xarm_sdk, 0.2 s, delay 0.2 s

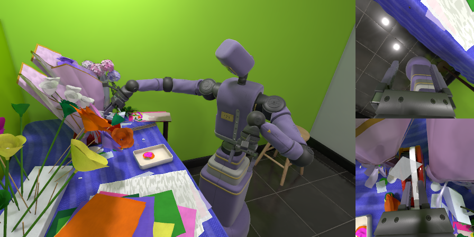R 441 -523 144, 63 -39 -67, -53 -85 -1, 14. L 354 150 120, 34 0 -94, 0 -100 0, 68. Camera 1033 314 649, -73 -50 -48, -59 80 6
right.set_servo_cartesian([440.7, -523.3, 143.7, -179.5, -47.8, -32.2])
right.set_gripper_position(171)
left.set_servo_cartesian([354.0, 150.1, 120.1, 179.9, -19.9, -0.2])
left.set_gripper_position(850)

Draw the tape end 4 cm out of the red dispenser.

right.set_servo_cartesian([441.0, -522.9, 143.5, -179.6, -48.1, -31.9])
right.set_gripper_position(108)
left.set_servo_cartesian([354.2, 150.4, 119.9, 179.8, -19.9, -0.1])
